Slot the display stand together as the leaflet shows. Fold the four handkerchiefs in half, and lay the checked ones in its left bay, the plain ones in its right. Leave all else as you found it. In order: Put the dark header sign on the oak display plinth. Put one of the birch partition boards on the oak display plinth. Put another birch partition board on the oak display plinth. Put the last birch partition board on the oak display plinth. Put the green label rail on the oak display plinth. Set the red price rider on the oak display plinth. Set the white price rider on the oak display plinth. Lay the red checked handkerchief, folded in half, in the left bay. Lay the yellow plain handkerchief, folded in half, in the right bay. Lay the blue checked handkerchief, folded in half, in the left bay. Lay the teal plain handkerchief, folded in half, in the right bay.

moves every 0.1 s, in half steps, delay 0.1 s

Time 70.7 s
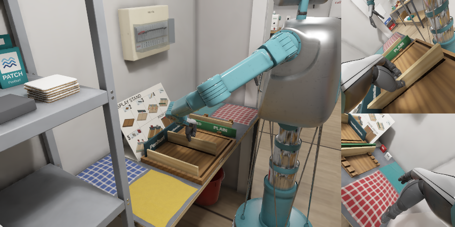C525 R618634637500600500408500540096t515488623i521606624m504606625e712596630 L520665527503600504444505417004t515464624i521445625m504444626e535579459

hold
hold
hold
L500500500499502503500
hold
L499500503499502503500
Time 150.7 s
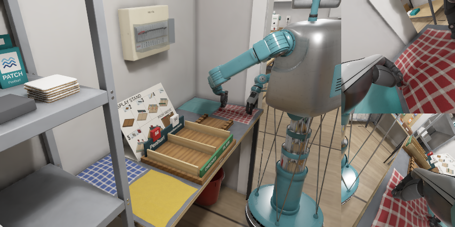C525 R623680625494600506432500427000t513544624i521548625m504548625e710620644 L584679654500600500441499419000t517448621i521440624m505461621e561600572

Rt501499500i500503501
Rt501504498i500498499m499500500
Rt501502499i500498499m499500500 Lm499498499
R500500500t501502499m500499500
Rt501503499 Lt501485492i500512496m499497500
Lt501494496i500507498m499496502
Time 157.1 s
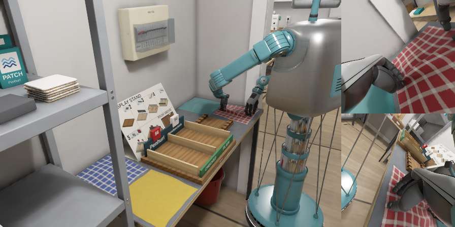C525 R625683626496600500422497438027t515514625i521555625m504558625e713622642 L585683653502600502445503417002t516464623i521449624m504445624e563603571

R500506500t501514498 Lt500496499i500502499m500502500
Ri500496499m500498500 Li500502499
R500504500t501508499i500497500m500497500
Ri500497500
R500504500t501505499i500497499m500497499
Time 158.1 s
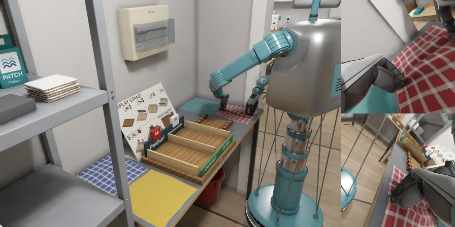C525 R625684627496600500422497438002t515530623i521544623m504550624e713622642 L585684653502600502445503417001t516464623i521449624m504447624e563603571

R499504498i499497499
L502508499
hold
Rt501506499m500499501 L502506499
R500506500 Lt500496499
Rm500499500 L500506500
Rt501505499i500498499
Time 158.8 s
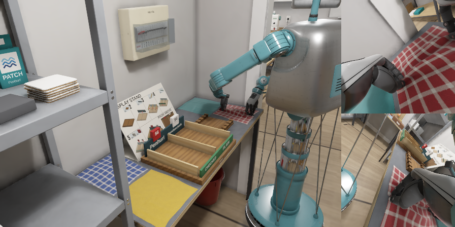C525 R625684626496600500422497438000t515530624i520544623m504547624e713622642 L585684653502600502445503417001t516464623i521449624m504447624e563603571

Rt501504500i500499500
R500504500t500503500i501500500m500500501
Rt500502500i500501500m500501501
Rm500500501
hold
hold
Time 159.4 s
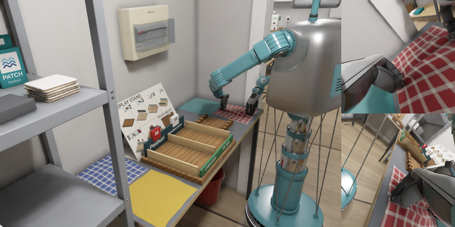C525 R625683627496600500422497438001t515531624i521545623m504547625e713622642 L585684653502600502445503417001t516464623i521449624m504447624e563603571

hold
R500502500 L500502500
R499500498 L500500500
R499496498 L500498500i500503499
R501492497t500501500i500500501 L500492500
R501490497 L500488500
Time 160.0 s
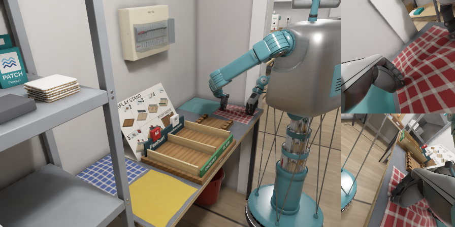C525 R625683626496600500422497438000t515531624i521546624m504547625e713622642 L585683653502600502445503417000t516463623i521449624m504447624e562603570

R501488497 L500488500
R501484497 L500486500
R501482497 L500484500
R501482497i501502501 L502482499
R501484497 L500482500
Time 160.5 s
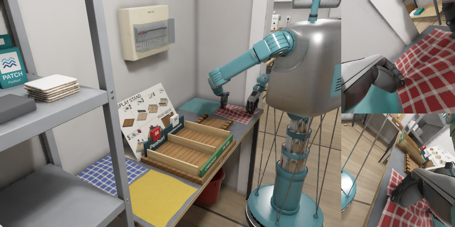C525 R625678625496600500422497438000t515531624i521544624m504547625e714621643 L585679653502600502445503417000t516463623i521449624m504447624e560601569

R499484498t500503500i501505501m500505500 L500484500
R499490498t500507500i500509501m500507500 L500490500
Ri500509501m500507500
hold
L500500500
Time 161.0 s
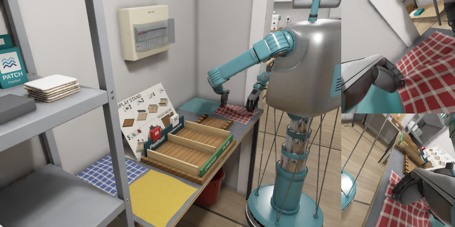C525 R625676625496600500422497438001t515538624i521554625m504554625e715621643 L585676653502600502445503417000t516463623i521449624m504447624e559600569

R500500500t500497500i500505500m500504500
R498500501t500491500i500509500m500509500 L500502500
R496502501500498500500t500487500i500513500m500513500 L499504498
R494504500502496499500 L499506498
R492506501502496499500 L497508497
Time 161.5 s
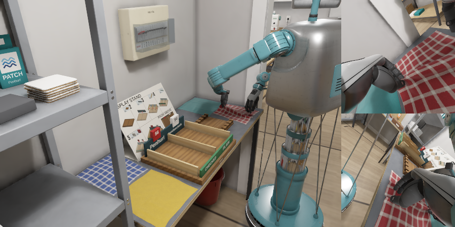C525 R624677625496600500423497437025t515527624i521567625m504567625e713621643 L585677653502600502445503417000t516463623i521449624m504447624e559600569

R490508502501494497500 L499510496498500501500
R490508502501494497500 L499512496
R490510502502494499500 L497514497499500503500
R492512501502496499500 L496514495
R496514500 L498512494
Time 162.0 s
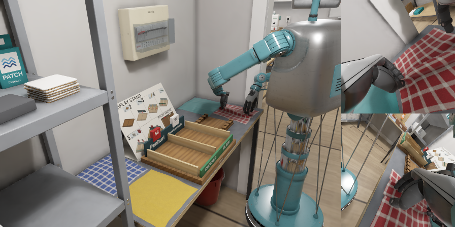C525 R622679625498600502426499433029t515525624i521568625m504569625e709620643 L584680652501600501445501417000t516463623i521449624m504447624e560601569

R498516501 L499512496
R500514500 L497510499
R500510500 L497506499498500501500
R500508500 L499504498
L499502498
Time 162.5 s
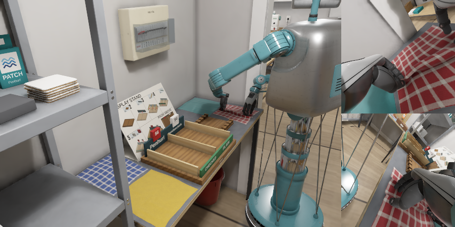C525 R621682625498600502426499433029t515525624i521569625m504569625e708621642 L584682651500600500445501417000t516463623i521449624m504447624e561602569

L499502498
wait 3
R500502500 L500502500
R500504500 L500504500
R500506500 L500504500
R500506500 L500506500
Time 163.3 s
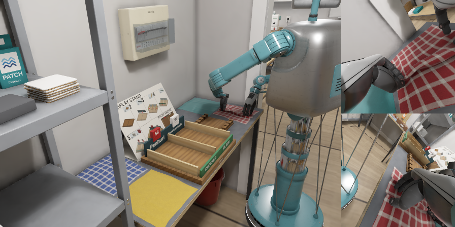C525 R621683625498600502426499433029t515525624i521569625m504569625e708621642 L584683651500600500445500417000t516463623i521449624m504447624e561602569

R500506500 L500506500
hold
hold
hold
Rt500504500i500496500m500495500 Lt500499500i500501500m500498501
R500504500 L499502496t500508501i500490502m500489502
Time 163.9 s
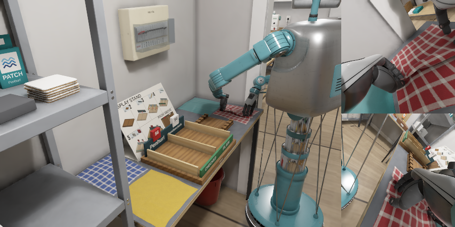C525 R621684625498600502426500433028t515525624i521568625m504568625e708621642 L584684651500600500445500417000t515463623i521449624m504447624e562603569

Ri500496500m500495500 L496502495t500517501i500483501m500484501
Rt500505500i500495500m500495500 L496502495t500520502i500479501m500482501
Rm500495500 L496504495t500518500i500477500m500483500
Rt500505500i500495500m500495500 L496504495t500514500i500480499
Rt500506500i500495500m500495500 L495504493t500511500i500486499m500492500
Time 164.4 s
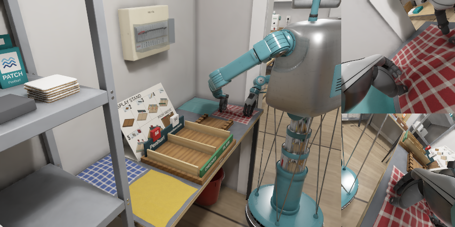C525 R622683626498600502426500433019t515527625i521561625m504559625e708621642 L583683650500600500445500417044t515483624i521423625m504424625e561603568

R500504500t500502500i500495500m500495500 L495504493t500508500i500491499
R500504500i500495500m500495500 L495502493i500501501
Ri500495500m500495500 L495502493t500495500m500500501
R499502498i500495500m500495500 L496504495t500488500i500507501m500503500
Ri500494500m500495500 L496504495t501486499i500506500
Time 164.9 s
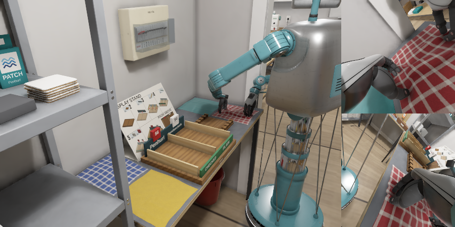C525 R622683626498600502426500433011t515527625i521554626m504552625e708621642 L583683648500600501445501417049t515483624i521419625m504420625e560602567

R500504500i500494499m500495500 L495504493
Rt500504499m500498500 L495504493i500503500m500503500
R500504500t501509498i499497499m500499499 L493504494t500499500
Rt501513497i499496498m500498498 L493504494t499501501i500502500
L495504493t499509501m500498500
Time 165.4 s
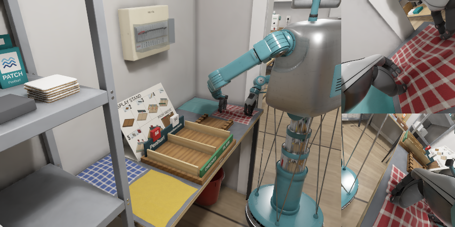C525 R622684626498600502426500433000t515533624i521547624m504547625e708621642 L582683647501600501445501417037t516475623i521421625m504425625e560602566

L496504495t499510501
Lt499511501
Lt500510501
Lt500509500
Lt500508500
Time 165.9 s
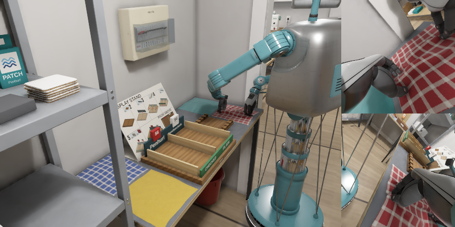C525 R622684626498600502426500433000t515535623i521548624m504547624e708621642 L581683647500600500445500417045t515483624i521423625m504422625e559602565

hold
hold
Lt500502501
hold
R500504500t501504499i500499500m500502500 Lt500501501
R501504502t500497501i500510502m500512502
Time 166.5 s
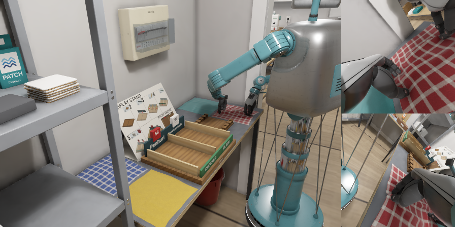C525 R622684626498600502426500433000t515535623i521548625m504547624e708621642 L581683647500600500445500417049t515486625i521423625m504422625e559602565

R501502504t500488501i500522502m500524503 Lt500500501
R504504505t500485501i501525501m500519501
R504504505t500484500i500523499m500518499
R504504505t500488500i500517499m500513499 Lt500499499
R504504505t500490500i500512499m500507500
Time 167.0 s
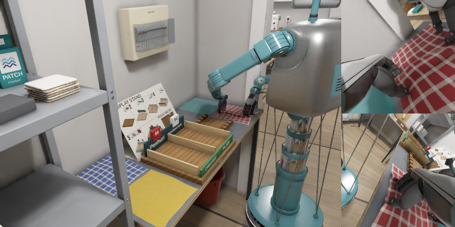C525 R622684626497600502426499433039t515521624i521575625m504574625e709621642 L581683647500600500445500417048t515485625i521423625m504422625e559602565

R505504507i500501500m500501500 Lt499499499
R505504507i500496501m500498500
R505504507t500504500i500499501m500499500 Lt499498500
R505504507t501509500i500498501m500499500
R507506506t501511500i500498500 L500504500m500501501
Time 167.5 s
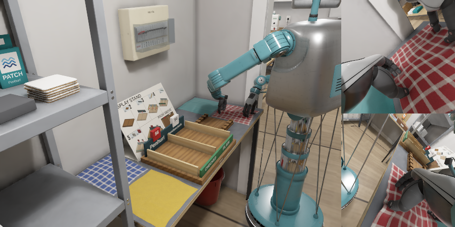C525 R623684627497600502426499433042t515520624i521578625m504575625e709621643 L581683647500600500445500417048t515485624i521423625m504422625e559602565

R505506507t500509499 Lt499497500
R505506507t500507499i500495499m500498499
R504506505t500504500m500498500
Rt500500501i500498500
Lt500498500
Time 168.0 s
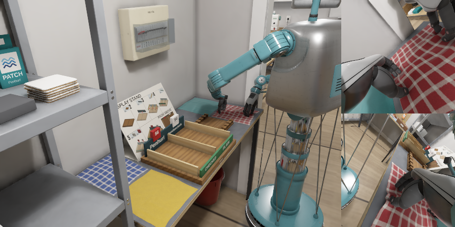C525 R624684628497600502426499433030t516529624i521574625m504573625e710621643 L581683647500600500445501417046t515484624i521423625m504423626e559602565

Rm500499500
hold
Rm500499500 Lm500500499
hold
R501504502t499497500 L500502500m500501500
R501500502 L500498500t501495499i500503500m500502500
R501496502 L501490502t501492499i500505500m500503500
R500490500 L501482504t501492499m500503500
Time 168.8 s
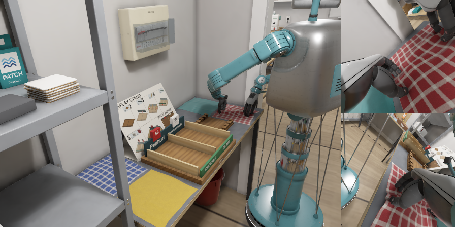C525 R624684628498600502426500433031t515527624i521574625m504572625e710621643 L581683646500600500445500417041t515481624i521425625m504424625e559602565

R499484498 L504482505t500494500i500504500m500503500
R499486496500498500500t500493500m500503500 L508488510t500504501i500499500m500500501
R499492498 Lm500499500
Rm500502500 L502498506
Li500499500
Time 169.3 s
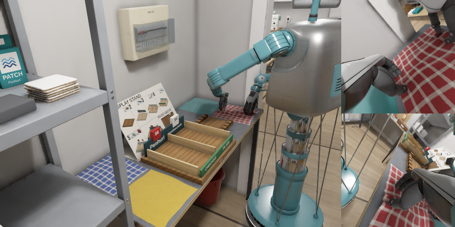C525 R624681628498600502426500432039t515521624i521574625m504574625e710620644 L582680648500600500445500417038t515479624i521427625m504426625e558601566

hold
R500500500
R499500498 L501500502
R497500497 L504500505
R495500493499498498500 L508500510498500501500
R493500492 L510500515
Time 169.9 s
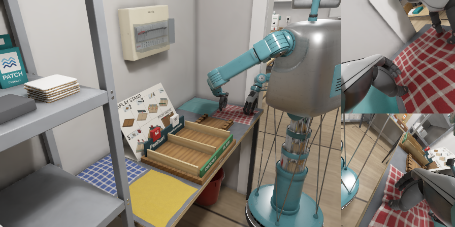C525 R623681627498600502427500432040t515520624i521574625m504574625e710620644 L583680649500600500445500417039t515480625i521426625m504426625e559601567

R492502490501498497500 L510502515
R493504492 L511506513499500503500
R496506495 L508508510
R499508498 L504512505
R499508498 L501512502
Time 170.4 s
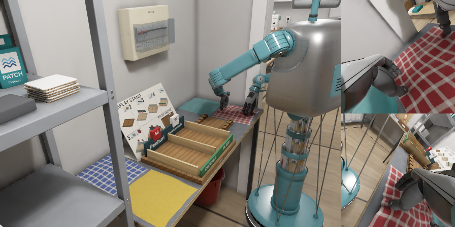C525 R622682626499600502427501431040t515520624i521574625m504574625e707620643 L585681653499600499445499417039t515480625i521426625m504426625e562602571

R500506500 L500508500
L500504500
hold
hold
hold
R500504500 L500502500
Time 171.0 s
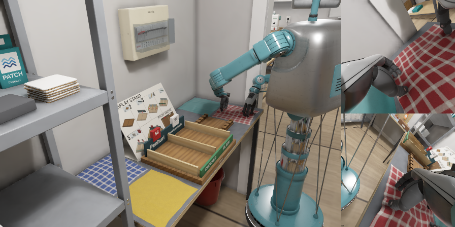C525 R622682626499600502427501431040t515520624i521574625m504574625e707621643 L586683653499600499445499417039t515480625i521426625m504426625e562602571

R500506500 L500506500
R499508498 L500508500
R499508498 L500508500
R500508500 L500510500
R501510502
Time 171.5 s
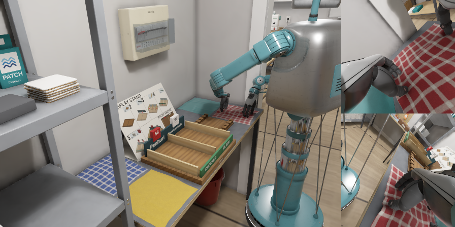C525 R622684625499600502427500431039t515520624i521573625m504574625e707621642 L586683653499600500445499417039t515481625i521427625m504426625e563603571

Li500498501
Rt500500501 Lm500499501
Ri500502501 Lt500499500i500497501
hold
Ri500503501
Rt500501500 Li500496501
Rt500502500i500501501 Lt500498500i500499501m499500501
Rt500506500i500496500m500496500 Lt500494500i500504500m500505500
Ri500495500 Li500505500
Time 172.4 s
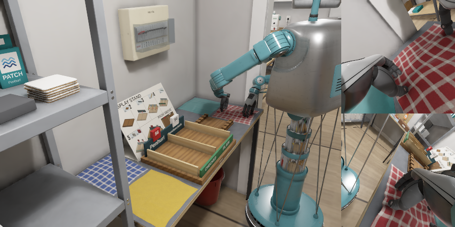C525 R622683625499600502427500431039t515520625i521572626m504574625e707621642 L586683653500600500445500417037t516479625i521428626m504427625e563603571

R503508501t500506500i500494500m500496501 Lt500495500i500506500m500505500
Rt500507499m500496500 L496508495t500495500i500506500m500505500
Rt500507499i500493499m500495500 Lt500495500i500506500m500505500
R503510503t500506500i500493500m500494500 L496510495t499495500i500502499m500505500
Rm500495500 Lt499495500m500505500
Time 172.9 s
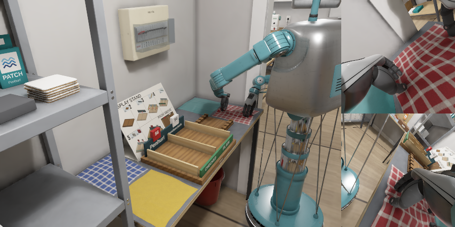C525 R621683625498600502427500431025t515528624i521568626m504567625e707621642 L586683653500600500445500417023t516471625i521431626m504435625e563603571

Rt500504500i500493500m500495500 Lt500495500m500505500
Rt500505500i500491499m500495500 L498510494t500495500i500501500m500505500
Rt500505500i500490499m500495500 L499510496t500495500m500505500
Rt500505500i500496499m500495500 Lt500494500m500505500
Rt500505500m500494500 Lt500493499m500505500
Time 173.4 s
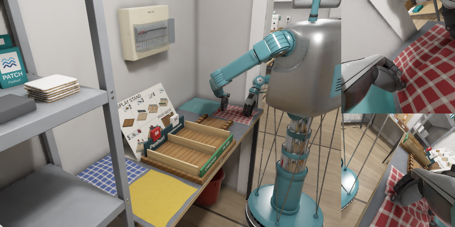C525 R621683625498600501427499431011t515534625i521562627m504559626e707621642 L585683653499600500445499417015t515467625i521431626m504442626e563603571

Rt500505500m500495500 Lt500492499i500501500m500505500
Rt500505500m500494500 Lt500491499m500506500
Rt500506499m500494499 L499508498m500506500
Rt500507499m500494499 Lt500492499m500506500
Rt500507499 Lt500492499
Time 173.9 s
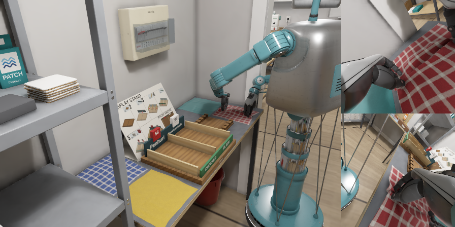C525 R621683625498600502427500431002t515540625i521563626m504550625e707621642 L585683653499600499445499417006t515461625i521431626m504450626e563603571

Rm500496500 Lm500502499
Rt500504499i500497499m500498499 Lt500496498i500503499m500502499
Rt500505498i499494498m501497498 Lt501492497i500506499m500504498
Rt501509497i499492498m501496498 Lt501489495i500508498m500505498
Rt501511496i499493498m501494498 Lt501489496i500506499
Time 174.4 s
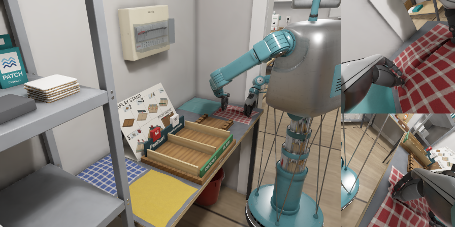C525 R621684625499600502427500431000t516543625i521559625m504550626e707621642 L585683653499600499445499417000t515457625i521435625m504453625e563603571

L502508499
R505510502m500494497
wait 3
L499510498
hold
hold
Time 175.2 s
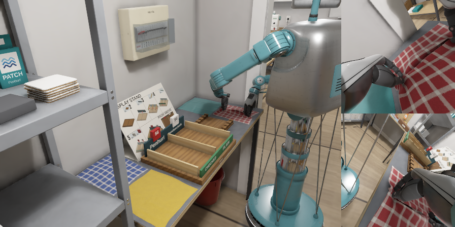C525 R621684625498600502427500431000t516543625i520558625m504549626e707621642 L585683653499600499445499417000t516454624i521438625m504455625e563603571

L501508497
hold
hold
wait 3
L500510500
hold
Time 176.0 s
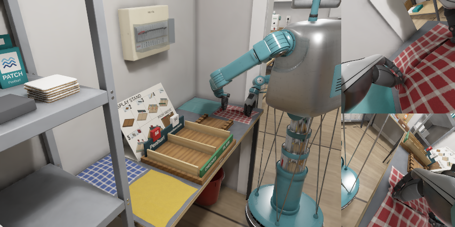C525 R621684625499600502427500431000t516543625i520558625m504549626e707621642 L585683653499600499445499417000t516454624i521438624m504455625e563603571

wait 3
L501508497
R505506502 L501504497
R505504502 L499502498
R504500500 L499500498
R504498500 L500496500
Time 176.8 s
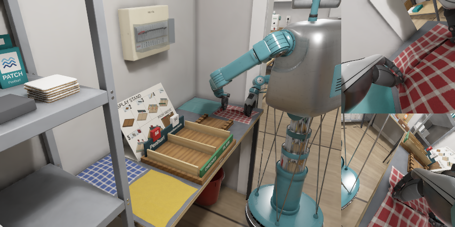C525 R622683625499600502427501431000t516543624i520558625m504549626e707621642 L585683653499600499445499417000t517451623i521438624m504455625e563603571

R502494499 L500492500m501502499
R502490499 L500488500
R502486499 L500486500
R500484500 L500486500
R500484500 L500486500
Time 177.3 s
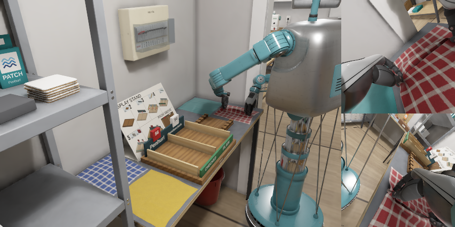C525 R622681625499600502427501431000t516544624i520558625m504549626e708620643 L585681652499600499445499417000t517449622i521438625m505457624e561601570

R502484499 L500484500
R502484499 L500482500
R500490500
R500496500
hold
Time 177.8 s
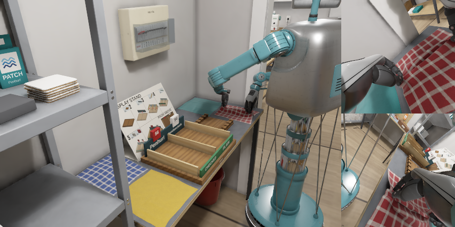C525 R622677625499600502427501431000t516544624i520558625m504548625e709620644 L585677652499600499445499417000t517449622i521438625m505457624e560600570

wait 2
L503500501m500496500
Lt499505501i499500500m500490501
L504502500501500497500t499516502i500495500m500485502
L507502502t498529503i500492501m500478502
L509504501504500499500t498525502i500492501m500483501
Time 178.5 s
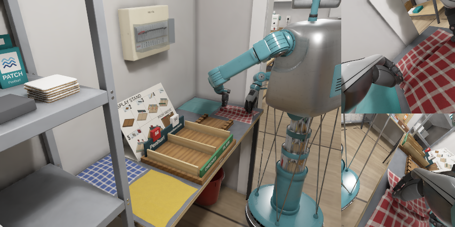C525 R622677625499600502427501431000t516544624i520558625m504548625e709620644 L586677653500600499445499417001t517457623i521435625m505446625e560601570

L511504500504502499500m500487500
L508508499i500498500
L507510502501500497500
L504510500t500501500
L503510501
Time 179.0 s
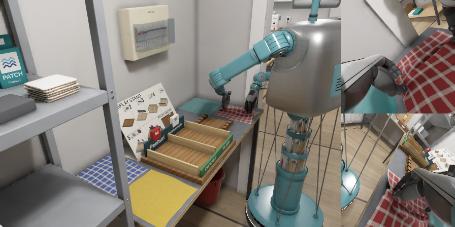C525 R622677625499600502427501431000t516544624i520558625m504548625e709620644 L588679653502600501444502417033t515477624i521429625m505429625e561602570

L500512500
L500512500
L500508500
L500506500
hold
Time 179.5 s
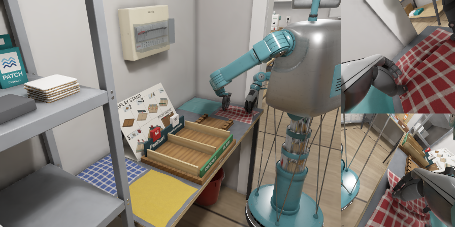C525 R622677625499600502427501431000t516544624i520558625m504548625e709620644 L589682653502600502444502417034t515477624i521429625m505429625e563603570

L500504500
hold
hold
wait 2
L500504500
L500506500
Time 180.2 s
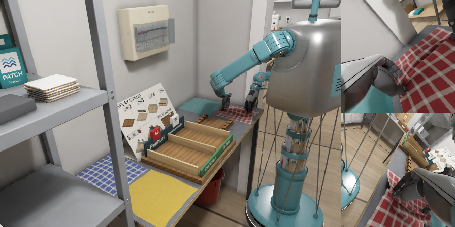C525 R622677625499600502427501431000t516544624i520558625m504548625e709620644 L589682653502600502444502417034t515477624i521429625m505429625e563604570

L502508499
L500506500
L500508500
hold
hold
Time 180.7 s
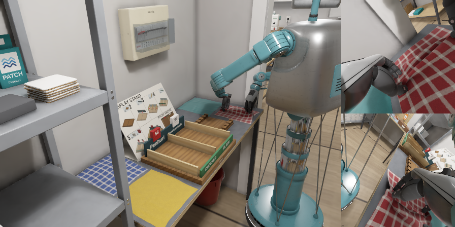C525 R622677625499600502427501431000t516544624i520558625m504548625e709620644 L589683653502600502444502417034t515478624i521429625m505429625e564604571

hold
hold
Lt500495500i500505500m500505500
L499506498
Li500505500m500505500
Lt499495500i500505500m500505500
